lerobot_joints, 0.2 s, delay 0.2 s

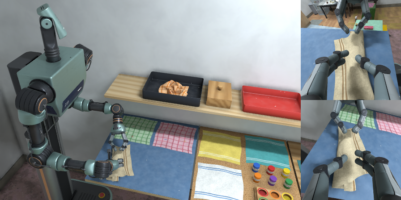R joints -10 1 105 52 -94 -11, 352 -62 855, -3 77 -63, 97 19 18, 17, tips 0 -17 145, 12 17 146, -12 17 146. L joints -26 -6 116 45 -77 -3, 333 43 854, 26 -74 -62, -97 -19 -18, 19, tips 0 19 144, 12 -13 145, -12 -21 145. Torso joints 781. Base. Camera 754 -1015 1975, -18 80 -56, 97 23 2
{"right_j1.pos": -10.4, "right_j2.pos": 1.1, "right_j3.pos": 104.6, "right_j4.pos": 51.9, "right_j5.pos": -94.3, "right_j6.pos": -11.4, "right_grip.pos": 13, "right_thumb_x.pos": 0.0, "right_thumb_y.pos": -16.8, "right_thumb_z.pos": 145.0, "right_index_x.pos": 11.5, "right_index_y.pos": 17.4, "right_index_z.pos": 146.2, "right_middle_x.pos": -11.5, "right_middle_y.pos": 17.2, "right_middle_z.pos": 146.2, "left_j1.pos": -26.2, "left_j2.pos": -5.9, "left_j3.pos": 116.1, "left_j4.pos": 45.0, "left_j5.pos": -76.9, "left_j6.pos": -2.6, "left_grip.pos": 15, "left_thumb_x.pos": 0.0, "left_thumb_y.pos": 19.1, "left_thumb_z.pos": 144.3, "left_index_x.pos": 11.5, "left_index_y.pos": -12.6, "left_index_z.pos": 145.4, "left_middle_x.pos": -11.5, "left_middle_y.pos": -21.0, "left_middle_z.pos": 145.4, "t1.pos": 781.2, "forward.pos": 0.0, "left.pos": 0.0, "turn_left.pos": 0.0}

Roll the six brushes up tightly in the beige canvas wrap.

{"right_j1.pos": -12.1, "right_j2.pos": 1.6, "right_j3.pos": 109.9, "right_j4.pos": 53.5, "right_j5.pos": -91.5, "right_j6.pos": -11.6, "right_grip.pos": 3, "right_thumb_x.pos": 0.0, "right_thumb_y.pos": -9.7, "right_thumb_z.pos": 145.5, "right_index_x.pos": 11.5, "right_index_y.pos": 10.4, "right_index_z.pos": 146.7, "right_middle_x.pos": -11.5, "right_middle_y.pos": 10.2, "right_middle_z.pos": 146.7, "left_j1.pos": -26.0, "left_j2.pos": -5.9, "left_j3.pos": 119.6, "left_j4.pos": 45.1, "left_j5.pos": -77.1, "left_j6.pos": -5.8, "left_grip.pos": 7, "left_thumb_x.pos": 0.0, "left_thumb_y.pos": 13.9, "left_thumb_z.pos": 145.1, "left_index_x.pos": 11.5, "left_index_y.pos": -7.0, "left_index_z.pos": 146.3, "left_middle_x.pos": -11.5, "left_middle_y.pos": -15.9, "left_middle_z.pos": 146.2, "t1.pos": 781.2, "forward.pos": 0.0, "left.pos": 0.0, "turn_left.pos": 0.0}
